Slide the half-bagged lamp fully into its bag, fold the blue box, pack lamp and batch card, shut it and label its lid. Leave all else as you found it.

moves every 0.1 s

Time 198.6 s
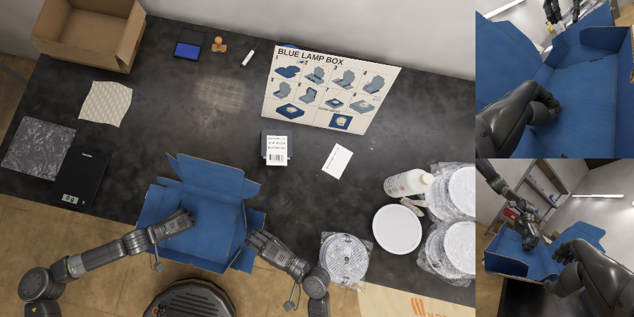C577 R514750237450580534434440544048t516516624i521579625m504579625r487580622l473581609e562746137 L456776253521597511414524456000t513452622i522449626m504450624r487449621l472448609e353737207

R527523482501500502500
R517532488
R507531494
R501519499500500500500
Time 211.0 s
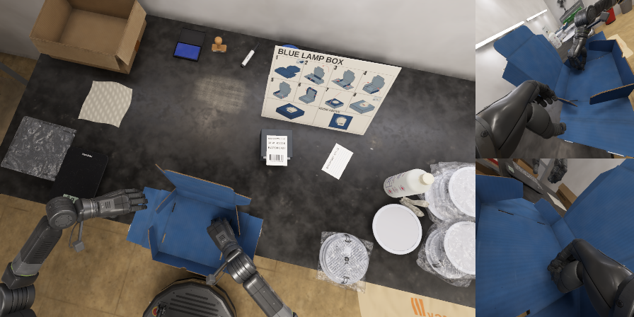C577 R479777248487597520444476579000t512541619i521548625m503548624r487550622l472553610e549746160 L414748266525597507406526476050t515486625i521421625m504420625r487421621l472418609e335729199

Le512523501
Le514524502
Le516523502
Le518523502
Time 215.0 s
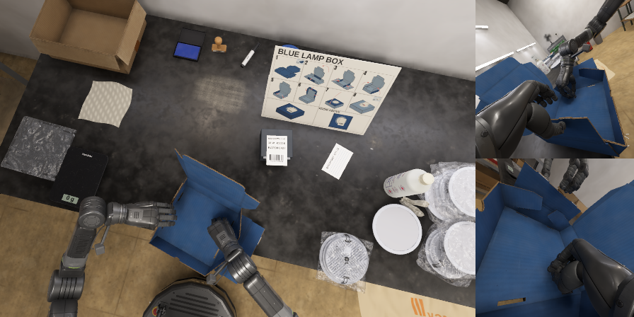C577 R480777249487597520444476579000t510541619i520546624m503551625r487550622l472553610e549746160 L438746256540592499409540503048t515483624i521421625m504420625r487421621l472418609e363750204

L471500507500497489500
L470503508500495489500t501499501
Rt501500501 L470505507500495489500t501500501
L471506507500496490500t501501501
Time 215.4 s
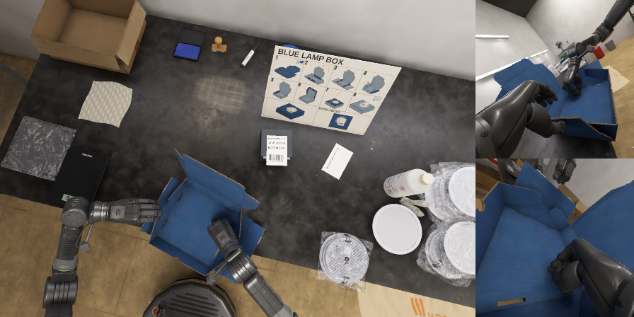C577 R480777249487597520444476579000t510541619i520546624m503550625r487550622l472553610e549746160 L427747259554584502416554498047t515483625i521421625m504420625r487421621l472418609e356755199

L470509506500497491500t501501500
L468513504500498495500t501502500
L465518502500498499500
L465520501500498501500t500501499
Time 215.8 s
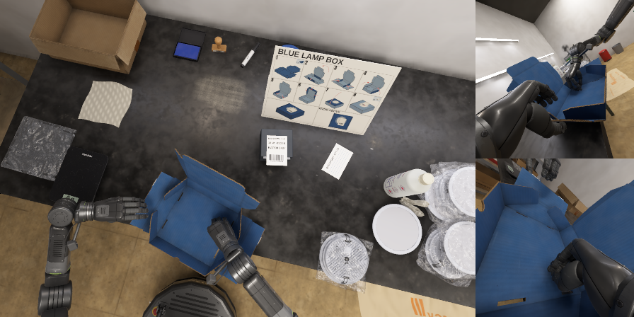C577 R480777249487597520444476579000t510542619i520546624m503550625r487550622l472553610e549746160 L414753260559581504419559496049t516485625i521421625m504420625r487421621l472418609e351758194

Rm501499500 L464521501
L464521502500498500500
Rm501498500 L470516501
L484508500
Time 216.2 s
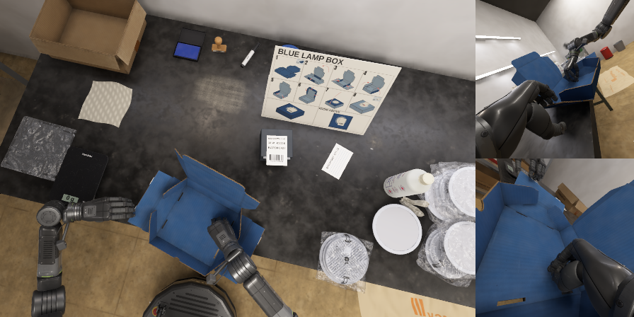C577 R480777249487597520444476579000t510542619i520546624m503551624r487550622l472553610e549746160 L401760261559581505420559494050t515485624i521421625m504420625r487421621l472418609e345760189

hold
L501499499
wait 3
L501499499
L501499498
hold
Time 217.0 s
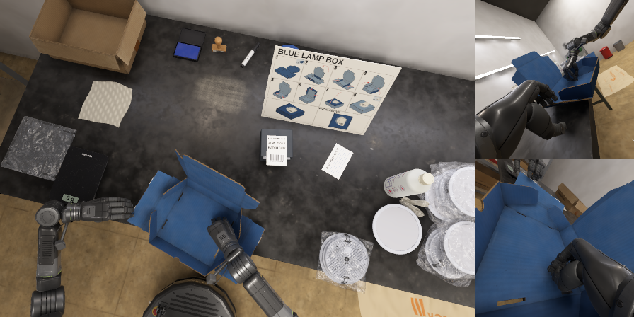C577 R480777249487597520444476579000t510542619i520546624m503551624r487550622l472553610e549746160 L401760261559581505419559494050t515485624i521421625m504420625r487421621l472418609e345760189

hold
hold
L493481504t500505500i500495500m500495500r500495500l500495500
L488463506t500511500i500489500m500490500r500489500l501493500
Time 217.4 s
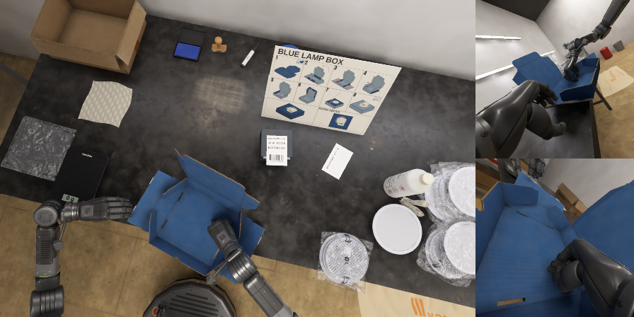C577 R480777249487597520444476579000t510542619i520546624m503551624r487550622l472553610e549746160 L399756262559581505419559494054t515487624i521419625m504418625r487418621l472415609e345759189

L493451502499498502500t500516500i500485500m500485500r500485500l501490498
L506457493497496506500t500518500i500485500m500483500r500484500l500489496
L520470484496493510500t500515500i500483499m500483500r500483500l500488495
L527486478495491514500t500512499l499490495
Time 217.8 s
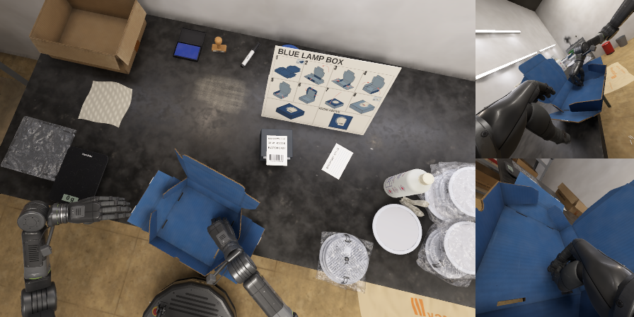C577 R480777249487597520444476579000t510542619i520546624m503551624r487550622l472553610e549746160 L402742259550586505415551486095t515508624i521398625m504397626r487397622l473401605e342752193

L530497475495490515500l500493497
L530500476495490516500l500497498
L530501476494490516500
L530500476494489516500
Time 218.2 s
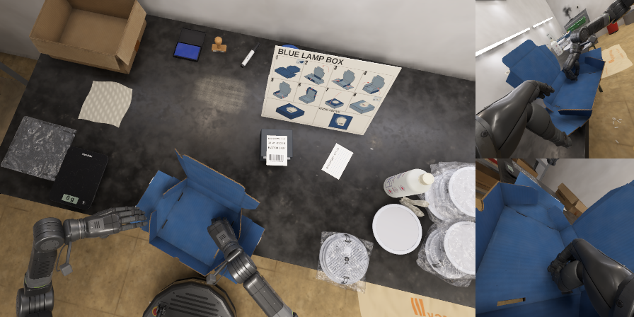C577 R480777249487597520444476579000t510542619i520546624m503551624r487550622l472553610e549746160 L413743249529596503409529471096t515512623i521394624m504394626r487394621l472396602e340750193

L530501475494489515500
L530501476494490515500
L530501476494490516500l500501501
L530501477494490516500
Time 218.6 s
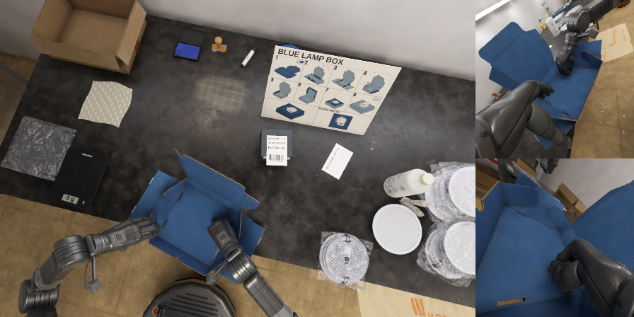C577 R480777249487597520444476579000t510542619i520546624m503551624r487550622l472553610e549746160 L424744240508600498410506456096t515512623i521394624m504394626r487394621l472396602e345746199

L530501476494489516500l499500500
L530502476494490516500e533484522
L531507477495490515500l500499499e530480521
L531516480495491514500e525477518
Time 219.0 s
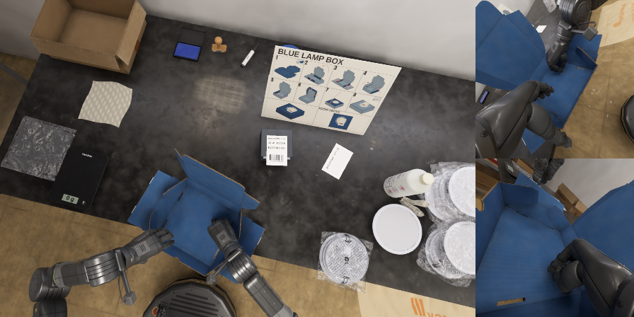C577 R480777249487597520444476579000t510542619i520546624m503551625r487550622l472553610e549746160 L435746231488599490418484445096t515512623i521394624m504394626r487394621l472399604e357739208

L525531488496493510500e514488509
Rt501500501 L519541496e507506500
L514548502
L512545504
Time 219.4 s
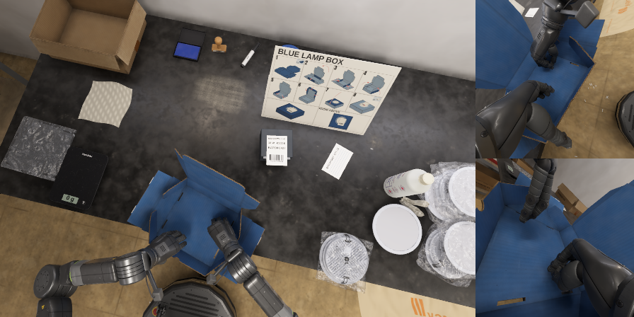C577 R480777249487597520444476579000t510542620i520546624m503551625r487550622l472553610e549746160 L442763230482597486422477442096t515512623i521394624m504394626r487394621l473399604e361739209

L511535507
L510524509
Rt502510497i500496498m500496499 L508515511
Rt504520492i499491495m501493497 L507512511
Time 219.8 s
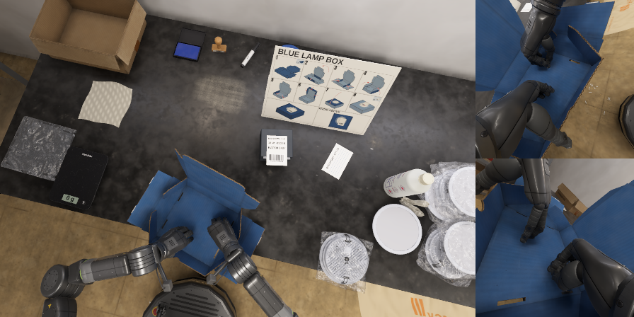C577 R480777249487597520444476579000t510543620i521545624m503551625r487550622l472553610e549746160 L446772233482597486422477442096t515512623i521394624m504394626r487394621l473399604e364745208

Rt506524489i499489494m501491496 L505512509
R499505496t506523490i499491495 L503513506
R498489495t507521491 L501513503t499496501m499495499
R497470494 L499512502t499495502m499491500
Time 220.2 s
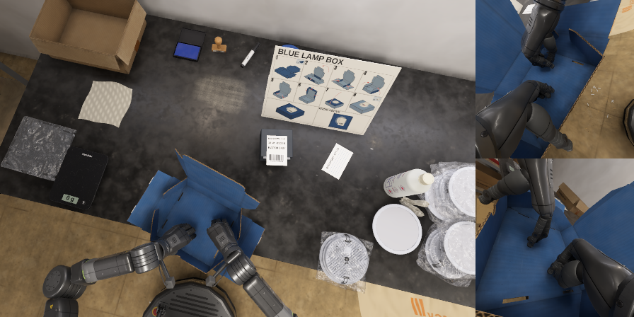C577 R479775247487597519444477580000t510547620i520541622m501552626r487550622l472553610e549745160 L448774235484598488421480442096t515516621i521394624m505402625r487394621l473399604e365746207

R497452494t507520491 Lt499494502
R498449492t507520491 Lt499493502m498486500
R504452488t506514495i500498499m503493497 Lm498484500
R511455484t505505499i501502501m503495498 Lt500493502m498483499
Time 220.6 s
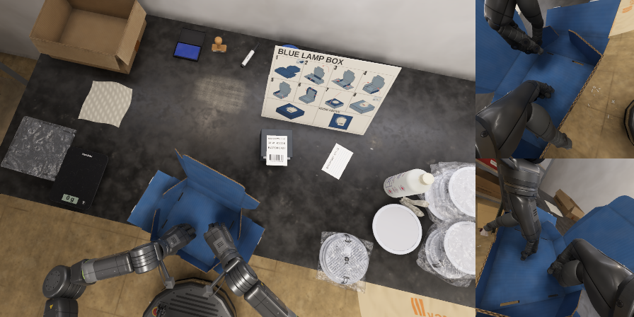C577 R479755243487597519444477580000t510547621i520542622m502553626r487550622l472553610e551738162 L448774235484598489421481442096t515513622i521394624m505402625r487394621l473399604e365746207

R520461478t504497501i502507503m502497499 Lt500494502m497483499
R523470476t503496501m501497499 Lm497481499
R518482483 Lm497480498
Rt502497501 Lt499494501m497478498
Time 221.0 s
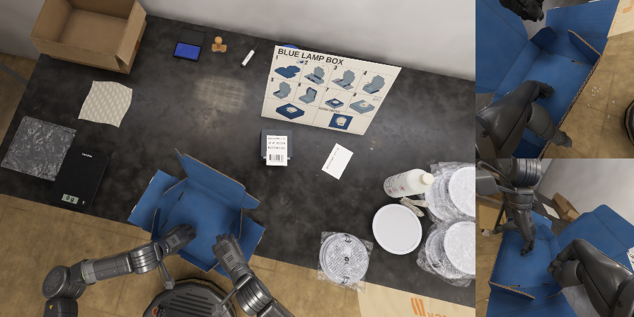C577 R487745235487597519444477580000t511546621i521544624m503553627r487550622l472553610e558732156 L448773235484598489421481441096t515511623i521394624m504400625r487394621l473399604e365746207

Ri501504502 L498511501m497477497
Ri502505502 Lm497477497
Lt500499500m497477496
Rt501497501 Lt500503500m497477496
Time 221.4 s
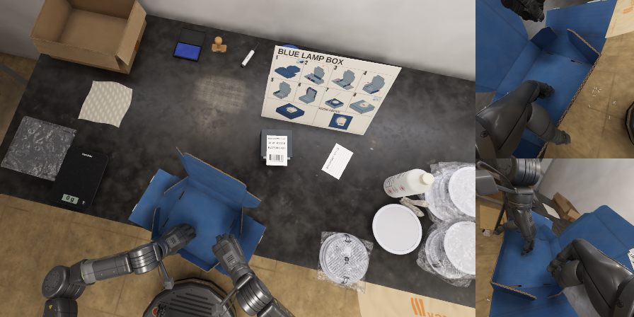C577 R487745235487597519444477580000t511545621i523547625m504553627r487550622l472553610e558732156 L448773236485598490421482441096t515507624i521394624m504396626r487394621l473398604e364746207

Lt500505499m497478495
R502501503 Lm497479495
Rm500498499 Lm498480495
hold
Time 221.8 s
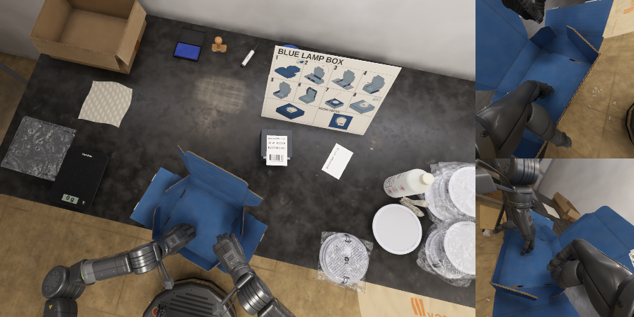C577 R487745235487597519444477580000t511543622i523549625m504552626r487550622l472553610e558732156 L448774236485598490421482441096t515512623i521394624m503390624r487394621l473398604e364746207

Lt500501500
Ri499499500 Lm499486497
Rm500498499 Lm499488498
Lm499490498
Lm499492499
Rm501498499 Lm499493500
Ri500499500m501497499 Lm500494500
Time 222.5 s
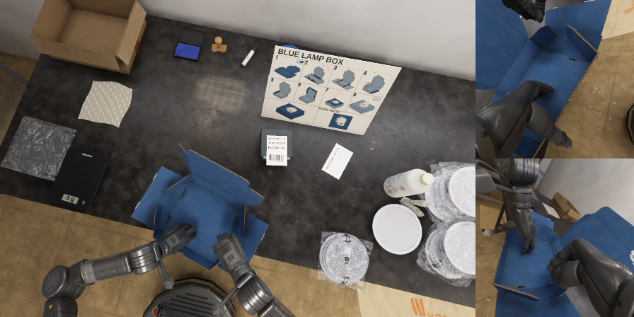C577 R487745235487597519444477580000t511543622i523549625m504552626r487550622l472553610e558732156 L448774236486598490421483441096t515512623i521394624m503387624r487394621l473398603e364746207

Lm500495500
Rt500501500 Lm500496500
Ri499499500 Lm500497501
Lm500498501
Lm500499501
R501500500 Lm500500501
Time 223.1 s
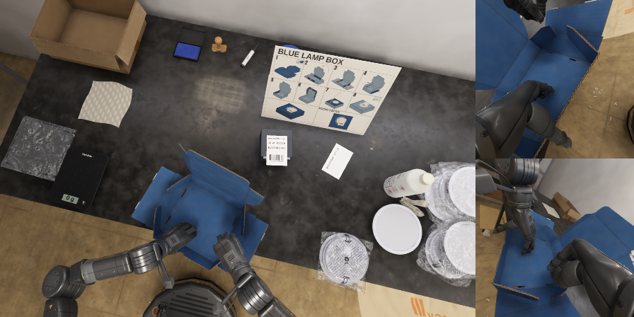C577 R487745235487597519444477580000t511543622i522548625m504551627r487550622l472553610e558732156 L448773236486599490421483441096t515512623i521394624m504389625r487394621l473398603e364746207

R516500493503499503500t500495501i501504501m500504500r500506501l499505501e513499480 Lm500500501
R536499485507498506500t500483502i502516502m500512501r500513501l498516501e525499456 Lm500501501
R550498479510497508500t500474501i501527501m500523499r500523500l500526500 Lm500502502
R553496477511497508500t501476500i501526500m500523499r500524499l500519500 Lm500503502
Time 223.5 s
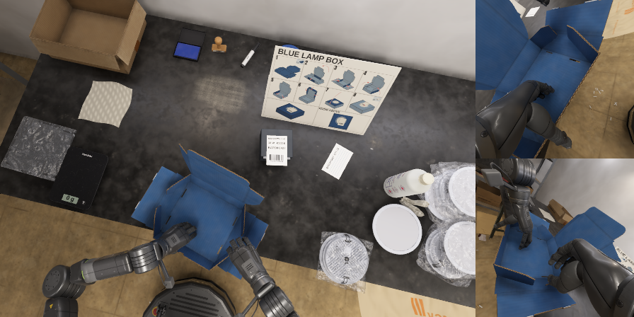C577 R501744230479594527444466575028t511524624i523567627m504567627r487567623l471572611e566732142 L449774236486599490421483441096t515512623i521394624m504390624r487394621l473397603e364746207

R553497477510496508500i499516499m500515499l501511499 Lm500503502
R552498477510496508500t502493500i498507499m500508499l501506499 Lm500504502
R551501478510496508500l501505499
R549505479510497508500 Lm501505502
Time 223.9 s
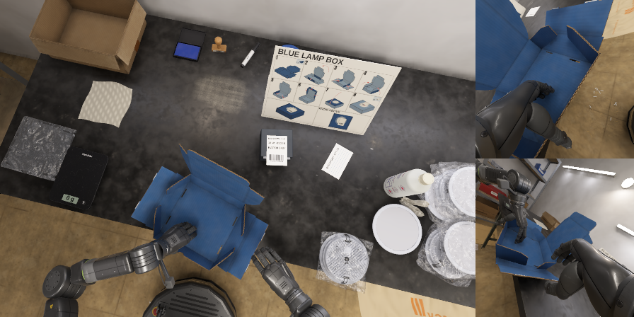C577 R521744221467586539445449567050t513514623i522578626m504579625r487580622l472581609e573729118 L449774236486599490421483441096t515512623i521394624m503390624r487394621l472397603e364746207

R536519485508498506500t501500501 Lm501506502
R519537493505498503500 Lm501506503
R503551499 Lm501507503
R497554503t501501500i500501500e494523502 Lm501508503
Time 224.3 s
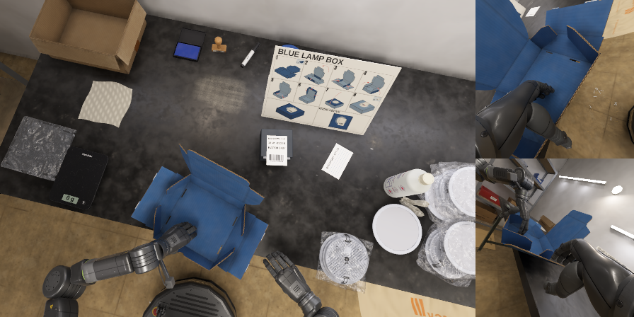C577 R529758219463582544446443562050t514514624i521579626m504579625r487580622l472582609e572731109 L449774236486599490421483441096t515512623i521394624m503390625r487394621l472397603e364746207

R487549507e493525508 Lm501508503
R478542512500500500500e492526514 Lm501509503
R474528513t501500500e492522516
R478513512 Lm501510503
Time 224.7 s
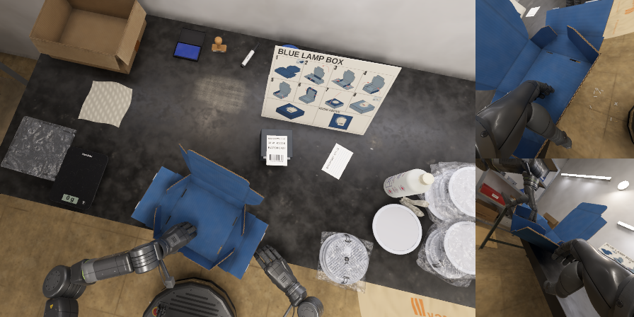C577 R521773223463582544446443562050t515514624i521579626m504579625r487580622l472582609e569741113 L449774237486599490421483441096t515512623i521394624m504391625r487394621l472397603e364746207

R482496510503498502500
R484483510506494506500 Lm501510503
R484476511508492508500 Lm501511503
R483475513509492508500
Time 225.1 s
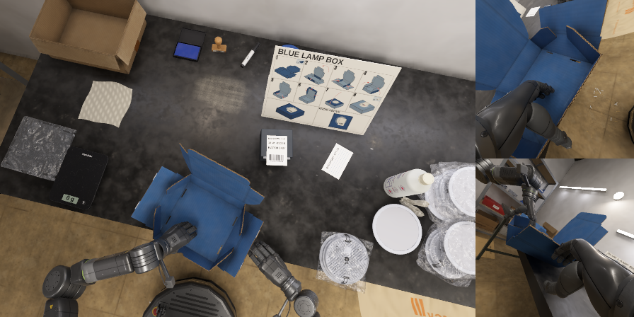C577 R515767227453575546447434553050t515514624i521579626m504579625r487580622l472582609e566746118 L449774237486599491421483441096t515512623i521394624m504391625r487394621l472397603e364746207

R479479514508493508500 Lm501512503
R477482515508493508500
R475486516507492508500 Lm501513503
R474489517506492507500e484517527
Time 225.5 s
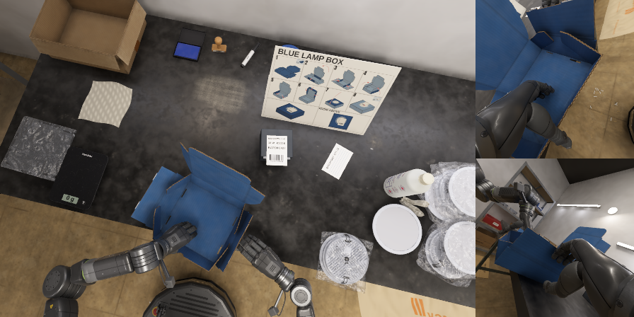C577 R506760233440564548450423540050t515514624i521579626m504578625r487580622l472582609e561755126 L449774237486599491421483441096t515513623i521394624m504392625r487394621l472397603e364746207

R473492518504492505500m500502501e485512529
R472494518503492503500e485508529 Lm501513503
R479496513m500501500 Lm501514503
Rm500499499
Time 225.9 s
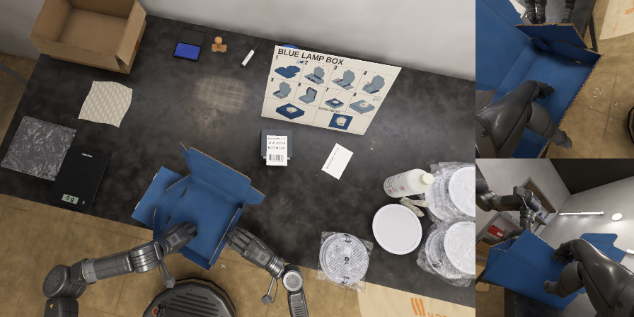C577 R496758239434560545450420533049t515514624i521577625m504580626r487580622l472582609e555758137 L449774237486599491421483441096t515513623i521394624m504392625r487394621l472397603e364746207

R497499500500500500500i500503500
Ri499504500 Lt500499500m501514503
Lm501515503
R499499500i500504500 L495511496i500509501m500511501r500505500l500504502
R501499500 L496511496i500514501m500513501r500510500l500508504
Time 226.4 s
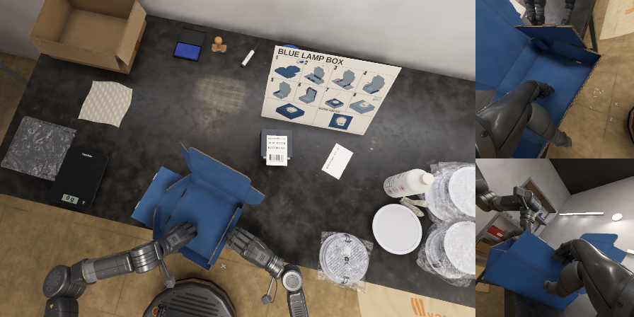C577 R496758239434560545450420533049t515514624i521578625m504579625r487580622l472582609e555758137 L449774237486599491421483441096t515512623i521396625m504392625r487395622l473398604e364746207

R502499499 L497511497496500504500t500501500i500513501m500514501r500512500l500510505
R502499498 L497510498i500506500m500516501r500510500l500505502
R501499498 L497510498497500503500i500503500m501516502
R501499498 L497509498t500485503i500503500m500505502
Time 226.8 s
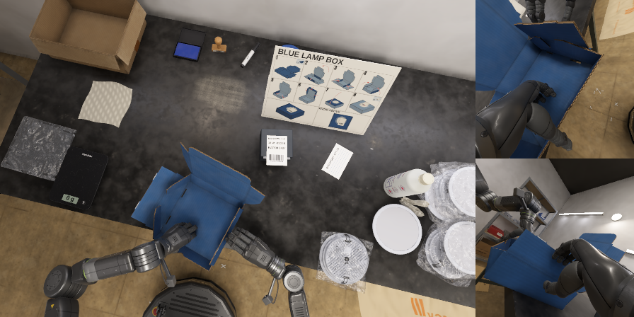C577 R497758238434560545450420533050t515514624i521580625m504579625r487580622l472582609e555758136 L450774237486599491421483441096t515515622i521409625m504400623r487408622l473408608e365746207

R501500498 L498509499497500502500t500476505i500507501m500502502
L499509499t500469504i500511501m500504502
L500509500498500502500
L500509500498500502500t501482499i500509499m500506501r500503500l500502501
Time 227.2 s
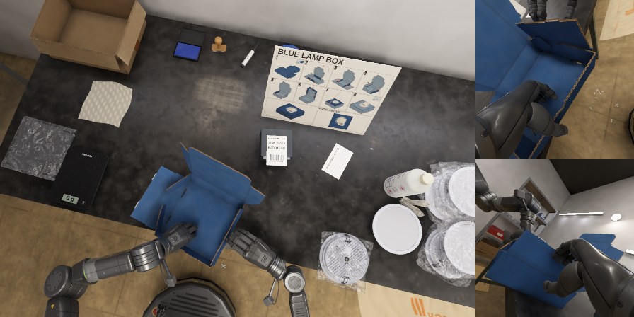C577 R498758238434560545450420533050t515514624i521580625m504579625r487580622l472582609e555758136 L450774238487599491421484441063t515489627i521419626m504403624r487408622l473407608e365746207

Ri500501501 L500509500498500502500t501487498i500507499m500507501r500506500l500505501
L499509500498500502500t501492498i500506499m500507501r500507500l500507501
L499508499498500502500t500492497i500510499m500514501r500510500l500510501
Ri500499500 Lt500496498i500507499r500513500l500513500
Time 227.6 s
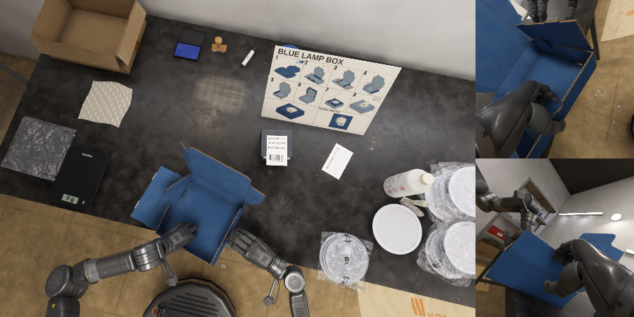C577 R498758238434560545450420533051t515514624i521581626m504579625r487580622l472582609e555758136 L451775238488599492421486441048t516481625i521427625m504408623r487416622l473415609e366747207

Lt499499499i500504500m500511502r500511500
Lt500501500i500499501m500506502
R499499500 Lt500501500i500497501
Lt500501500m500503501
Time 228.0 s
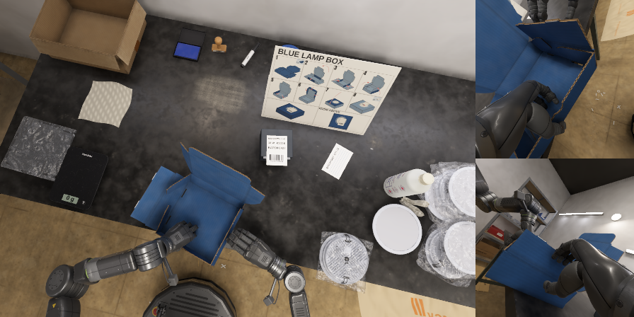C577 R498758238434560545450420533050t515514624i521580626m504579625r487580622l472582609e555758136 L452775239488599492421485441047t516484624i521430625m503415624r487427622l473425609e366747207

Lt499501500i500498500
R498499500i500500499 Lt499501500
R497498499 Lt499501500m501502501
Lt500501500
R497498498 Lt500501500i500498500
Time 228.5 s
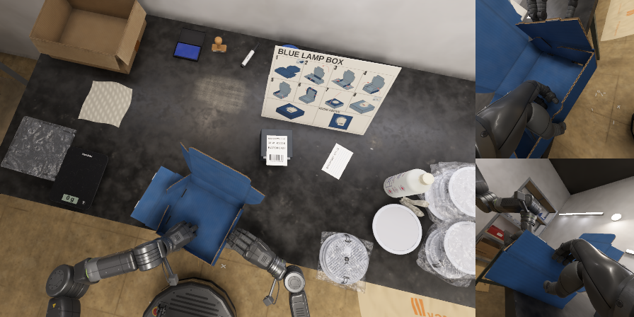C577 R498758238434560545450420533049t515514624i521578625m504579625r487580622l472582609e555758135 L452775239488599492421485441048t515486624i521429625m504415624r487427622l473425609e366747207

R498499499 Lt500501500
Ri501501501
hold
R496500501
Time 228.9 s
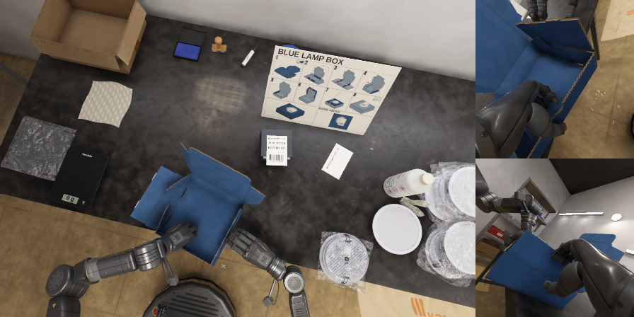C577 R498758237434560545450420533049t515514624i521578625m504579625r487580622l472582609e555758135 L452775239487599492421485441050t515486624i521428625m504415624r487427622l473425609e366747207

R488501505i500502500 L496508497
R481502508498499498500 L496509497
R479502510495498493500
R482502509493498489500
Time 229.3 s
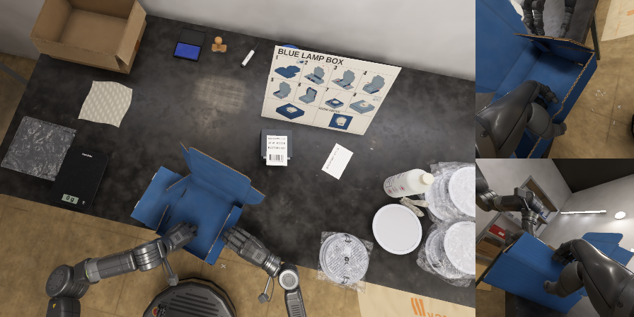C577 R493759240435563542447423535049t515514624i521577625m504579625r487580622l472582609e554758139 L452775239488599492421485441049t515487624i521429625m504415623r487427622l473425609e366747207

R485502507491498485500i501504501
R489502505490498483500i501505501
R491501505489498483500e509466521
R493501504489498483500i500504500
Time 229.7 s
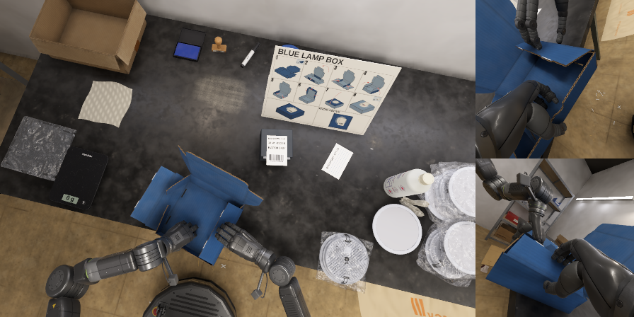C577 R489760242446578533434437541050t515514624i521579626m504579625r487580622l472582609e557747147 L452775239488599492421485441050t515487624i521429625m504415623r487427622l473425609e366747207

R494502504489499482500
R494503503490499482500
R494504504490498482500
R494506503490498483500m500501501
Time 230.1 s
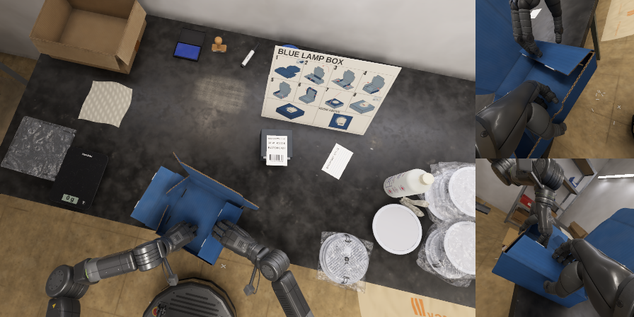C577 R488761243468593519420463547051t515514624i521581625m504579624r487580622l472582609e557737156 L452775239488599492421486441050t515487624i521429625m504415623r487427622l473425609e366747207

R495512503490498483500
R495516502490498484500i500499500
R495513503490498483500i500498500m500502502
R496507502492498485500i500497500
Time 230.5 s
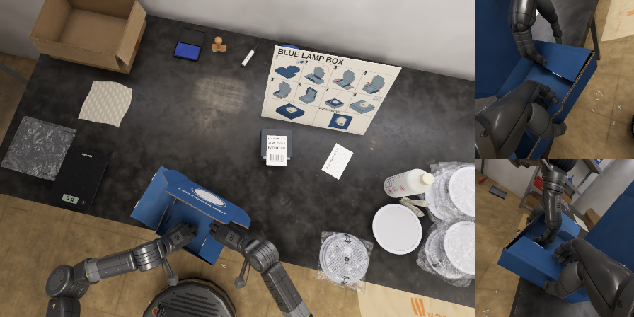C577 R487765243488599507413486547050t515514624i521581625m504577623r487580622l472582609e552730165 L452775239488599492421486441050t515487624i521429625m504415623r487427622l473425609e366747207

R498507500494499490500m500504503
Rm500506504 Lt500509500i500485501m500495502r500488500l499494501
R501509499 Li500482501r500482500l500482499
Rm500508504 Lt500501500i500491500m500503502r500493500l500486500
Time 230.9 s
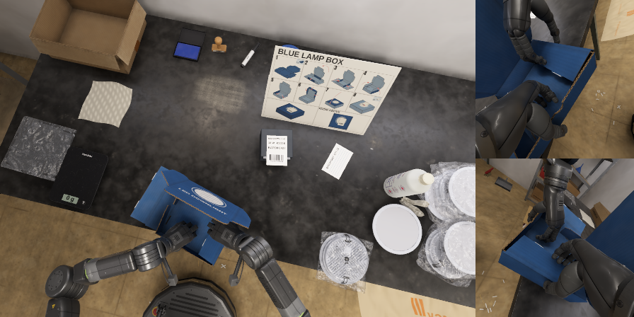C577 R486764244495600504412494547048t515514624i521580625m504576624r487580622l472582609e550728168 L451775238488599492421485441058t515493624i521426625m504413624r487417622l472418610e366747207

Lt500501500i500485500m500501502r500496500l501493499
Rm500509504 Lt500503500i500481499m500497502r500496500l500497499
Rm500510504 Li500480499m500496502
Rm499510504 Li501480499m501495502
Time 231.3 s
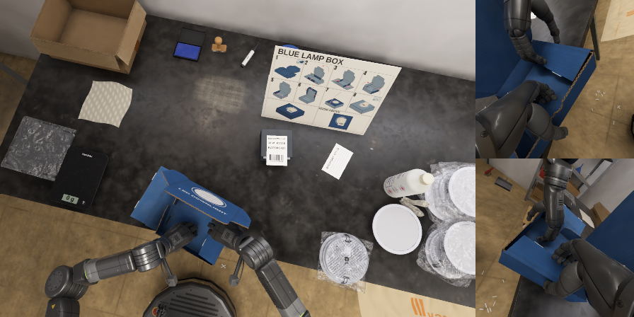C577 R487764244496600504412494547048t515514624i521579625m504576624r487580622l472582609e550728168 L451775238488599492421486441066t515495624i521417625m504413625r487410622l472408608e366747207

Rm499511504 Li501481499m501495502
R500510499498500499500 Li501483499m501494502
R502506499500500503500m500512504 Li501484498
R503501499502499507500
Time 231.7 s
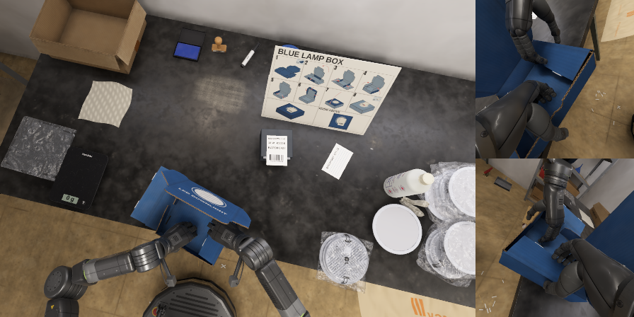C577 R487764243494600504412493548051t515514624i521579625m503581626r487580622l472582609e551728167 L451774238489599492421486441072t515497624i521408625m504411626r487409622l472407608e365747207

R504497499504499510500 Li500489498m500494501
R503492499505500509500 Lm500493501
R501494500502500504500m500499500 Li500495499m500492501
R499499501498500497500m500497499e498492505 Li500498500m500491501
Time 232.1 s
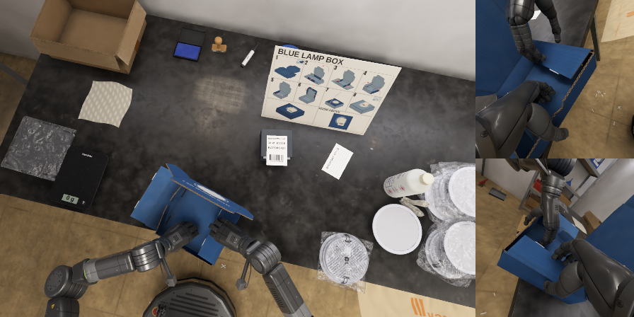C577 R487762243484598510413481546055t515514624i521579625m504589628r487580622l472582609e553731163 L451775238489599492421486441075t515497624i521401624m504413625r487409622l472407608e365747207

R498503502495500492500m500495499 Li500501500m500490501
R498504502495500491500m500494499 Li500502500
R500502500498500497500m500494499 Li500504501m500489501
R502500499501500503500m500493498 Li499506501m500488501
